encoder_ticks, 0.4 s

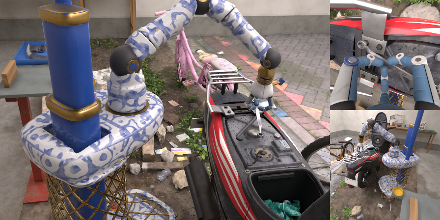R joints 17 52 -40 91 60 59 64, 489 -317 65, 24 16 -96, -80 -52 -29, 11, tips 0 -13 130, 14 7 132, -12 5 132. Torso joints 479. Base. Camera -671 -775 705, 68 55 -49, 64 -76 3
2242,2645,1588,3085,2726,2714,2772,11,0,-13,130,14,7,132,-12,5,132,479,0,0,2048

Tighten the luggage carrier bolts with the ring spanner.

2201,2639,1555,3072,2680,2722,2831,8,0,-14,131,10,6,130,-8,5,130,479,0,0,2048
